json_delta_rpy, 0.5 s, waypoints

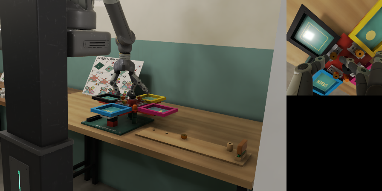R 536 171 942, 0 0 -100, 60 -80 0, 31, tips 0 -28 176, 30 123 159, 0 26 178, -30 124 157. Base. Camera -595 -775 1267, 79 57 -22, 59 -80 5

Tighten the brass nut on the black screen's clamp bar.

{"arm": {"position": {"x": 0.6, "y": 1.9, "z": -0.3}, "rotation": {"roll": 0.0, "pitch": 0.2, "yaw": 65.1}, "grip": 0.21, "thumb": {"thumb_x": 0.0, "thumb_y": -0.1, "thumb_z": -0.1}, "index": {"index_x": 0.0, "index_y": 2.0, "index_z": -1.9}, "middle": {"middle_x": 0.0, "middle_y": 0.7, "middle_z": 0.1}, "ring": {"ring_x": 0.0, "ring_y": 0.3, "ring_z": -0.2}}}
